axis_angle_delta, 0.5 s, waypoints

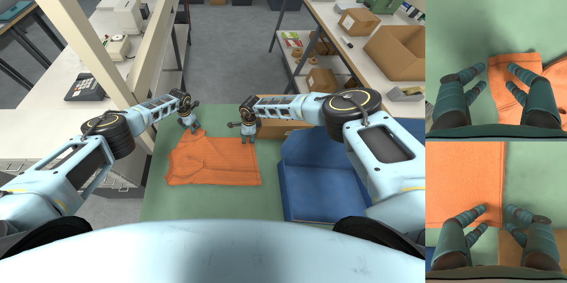R 525 -169 28, 0 -11 -99, 100 0 0, 32, tips 19 -24 131, 19 24 131, -19 24 131, -19 -24 131. L 587 114 27, 8 -7 -99, -62 -79 0, 35, tips 19 26 131, 19 -26 131, -19 -26 131, -19 26 131. Base. Head 0 60. Camera 122 0 695, 49 0 -87, 0 -100 0

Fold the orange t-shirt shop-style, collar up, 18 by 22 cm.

right position: -0.6 0.0 -1.0; rotation: 0.82 -0.57 -0.02 0.6; gripper: 3.2; thumb: 0.0 0.0 0.0; index: 0.0 0.0 0.0; middle: 0.0 0.0 0.0; ring: 0.0 0.0 0.0
left position: 0.2 -0.7 -1.0; rotation: 0.04 -1.00 0.08 0.4; gripper: 3.6; thumb: 0.0 0.0 0.0; index: 0.0 -0.1 0.0; middle: 0.0 0.0 0.0; ring: 0.0 0.0 0.0
base: 0.0 0.0 0.0
head: -0.1 0.0
